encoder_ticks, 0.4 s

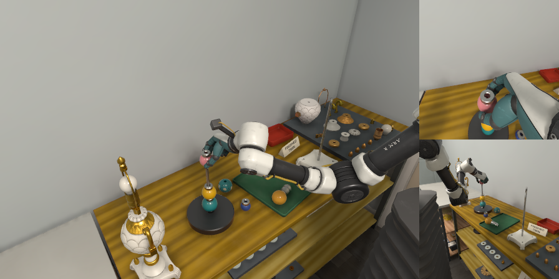R joints 24 13 95 -25 -85 96, 558 -415 277, 59 -1 -81, -2 -100 0, 37, tips 15 20 124, 23 73 125, 6 72 125, -10 43 56, -22 41 51. Torso joints 443. Base. Camera 578 289 855, -4 -82 -58, -99 9 -6
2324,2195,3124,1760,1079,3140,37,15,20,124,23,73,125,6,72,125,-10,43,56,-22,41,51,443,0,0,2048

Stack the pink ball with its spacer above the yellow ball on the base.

2303,2190,3102,1754,1115,3162,22,15,37,121,22,64,123,6,63,122,-10,43,56,-21,41,52,443,0,0,2048
